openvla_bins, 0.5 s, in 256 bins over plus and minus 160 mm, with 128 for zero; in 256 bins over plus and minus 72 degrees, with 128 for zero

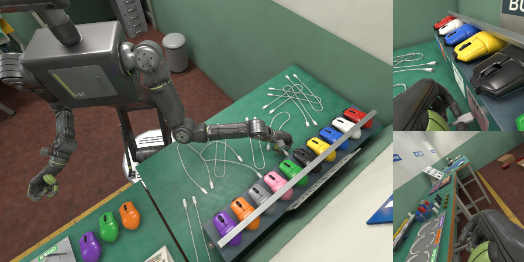R -590 270 743, 26 95 -15, -96 25 -8, 10, tips 17 29 106, 18 65 108, 7 43 74, -10 40 66, -21 40 59. L 396 92 862, 34 75 57, -84 51 -17, 3, tips 19 -32 108, 18 -55 110, 6 -45 62, -10 -43 56, -22 -42 51. Base. Camera 855, -5 -48 -87

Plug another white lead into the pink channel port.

128 128 128 128 128 128 26 128 128 128 128 128 128 128 128 128 128 128 128 128 128 128 129 129 127 128 128 128 0 128 124 126 129 132 126 128 128 128 128 128 128 128 128 128 128 128 128
